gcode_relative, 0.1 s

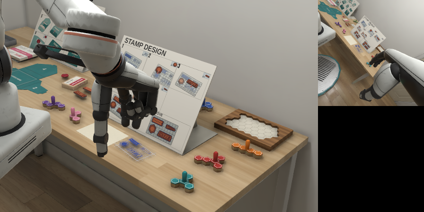R -85 -444 305, -2 1 -100, 100 -7 -3, 110, tips 22 1 177, 34 130 178, 9 133 178, -14 57 94, -30 56 85. Base. Camera -855 -790 802, 84 28 -46, 32 -95 2

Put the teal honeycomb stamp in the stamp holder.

G91 G1 X9.2 Y-2.8 Z-6.0 A-0.1 B0.5 C-1.7 S90.1
M100 (thumb) 0.0 4.1 -0.1
M100 (index) 0.1 -2.8 0.0
M100 (middle) 0.0 -3.7 0.0
